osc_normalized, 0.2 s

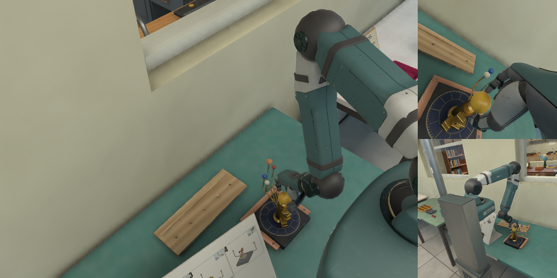R 358 -95 151, 0 0 -100, 94 -35 0, 34, tips 15 13 124, 15 81 125, 7 44 75. Base. Camera 94 458 1062, 49 -46 -74, -71 -71 -3

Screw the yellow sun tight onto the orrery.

[0.000, 0.001, 0.041, 0.000, 0.000, 0.000, 0.04, 0.000, 0.000, 0.000, 0.000, 0.000, 0.000, 0.000, 0.000, 0.000, 0.000, 0.000, 0.000]
